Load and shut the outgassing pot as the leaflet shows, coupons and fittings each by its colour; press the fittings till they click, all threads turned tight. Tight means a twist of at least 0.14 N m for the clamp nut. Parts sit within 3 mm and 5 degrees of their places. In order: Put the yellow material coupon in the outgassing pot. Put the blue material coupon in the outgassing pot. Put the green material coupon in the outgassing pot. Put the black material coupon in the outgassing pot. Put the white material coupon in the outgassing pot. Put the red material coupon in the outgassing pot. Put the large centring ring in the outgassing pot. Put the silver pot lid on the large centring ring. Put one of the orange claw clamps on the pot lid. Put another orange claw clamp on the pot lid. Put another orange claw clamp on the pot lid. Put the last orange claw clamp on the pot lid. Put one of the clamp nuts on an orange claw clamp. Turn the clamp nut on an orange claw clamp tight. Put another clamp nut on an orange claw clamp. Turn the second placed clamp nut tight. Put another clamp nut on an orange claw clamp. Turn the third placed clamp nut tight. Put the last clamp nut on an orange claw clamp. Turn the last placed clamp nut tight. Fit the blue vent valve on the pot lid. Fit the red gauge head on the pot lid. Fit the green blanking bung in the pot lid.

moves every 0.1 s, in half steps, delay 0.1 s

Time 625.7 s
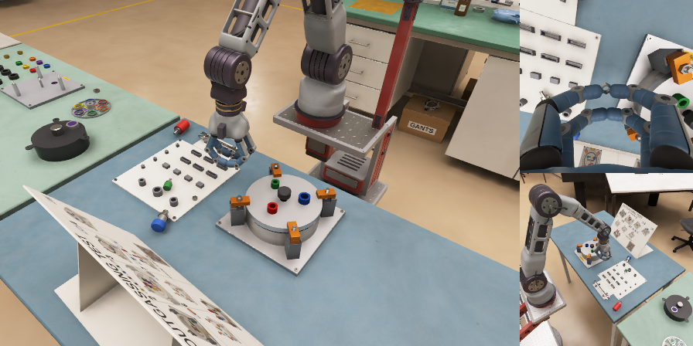C540 R489644426499600500597501476008t518488630i518512630m482506630r482494630e528518484

R621486448501422498500
R621488450499426497500
R620488452499430497500
R620488452501436498500
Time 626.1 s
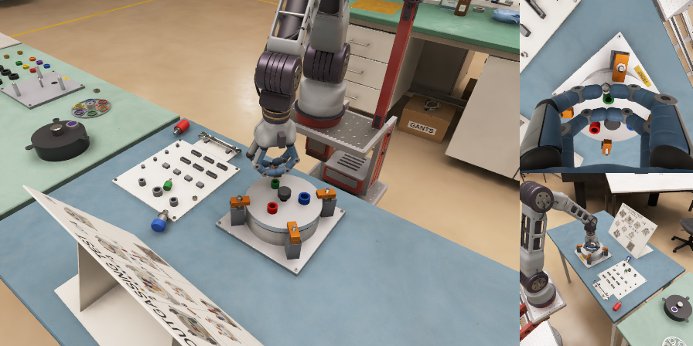C540 R515641415500600500594501534008t518488630i518512630m482506630r482494630e540516482

R618488452501440498500
R613492454499444497500
R601498459499452497500
R572516473501466498500
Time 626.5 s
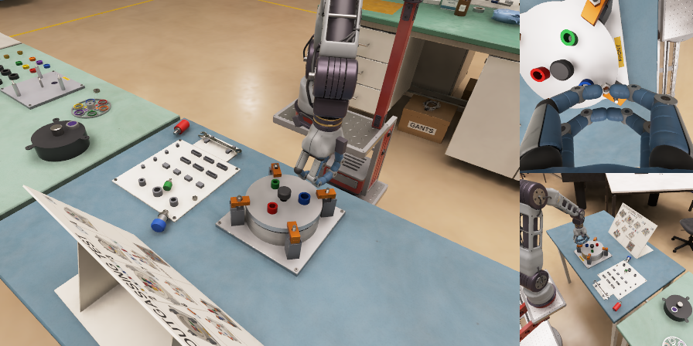C540 R540639405500600500570500571008t518488630i518512630m482506630r482494630e549517479

R538532485498480499500
R515526492498492499500
hold
hold
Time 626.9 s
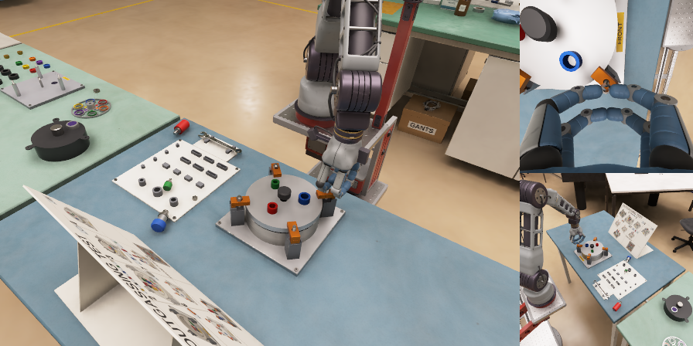C540 R548643402500600500560500580008t518488630i518512630m482506630r482494630e553519474

hold
hold
R500506500
R500510500
R500512500
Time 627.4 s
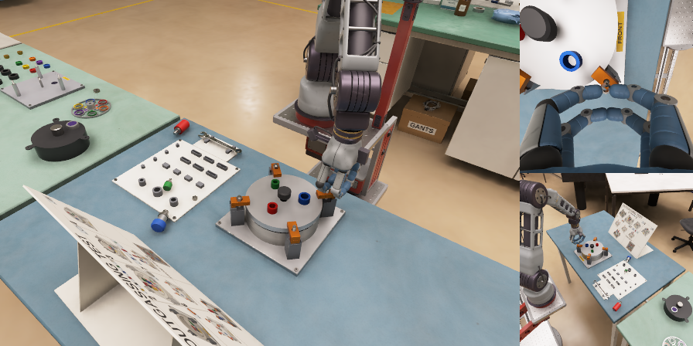C540 R548644402500600499560500580008t518488630i518512630m482506630r482494630e553519473

R500512500
R500514500
R500514500
hold
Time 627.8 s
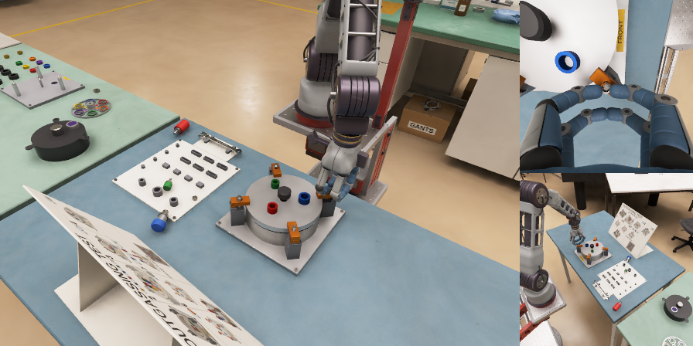C540 R548646402500600500560500580007t518488630i518512630m482506630r482494630e553520472

hold
R494504494497548497500t500505498i500490495m500491495r500509495
R487502489496598494500t500507496i500487493m500489493r500512493
R482502492493616496500m500488493
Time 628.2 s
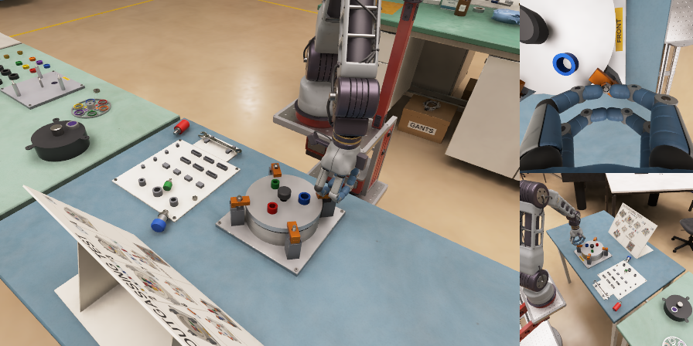C540 R548647402501600499571501571008t518488630i518512630m482506630r482494630e552520472

R481502494492616498500
R482502498492612499500
R482502503491608501500
R484502505491604501500
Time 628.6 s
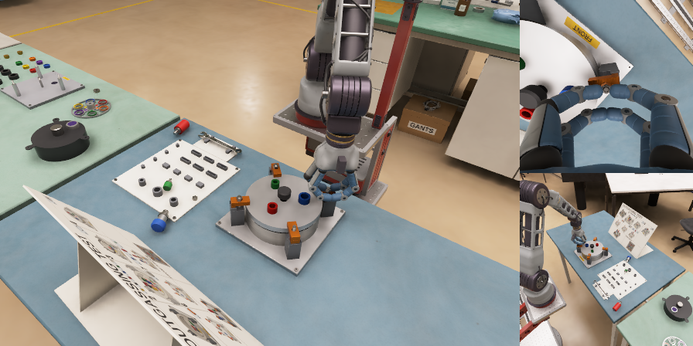C540 R544646400499600493600501493008t519489630i518512630m482506630r482494630e551519473

R485502508492602504500
R486502510494604504500
R489504513497606501500
R491504514500608500500
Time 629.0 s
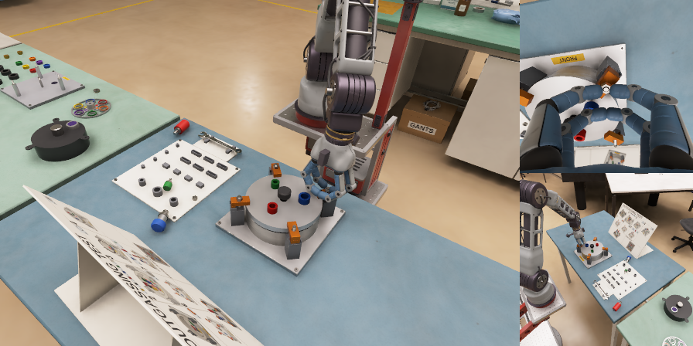C540 R541646402490599492566501425008t519489630i518512630m482506630r482494630e552518474

R495504517502612501500
R498504518501616503500
R503504518499616502500
R507504517499616502500
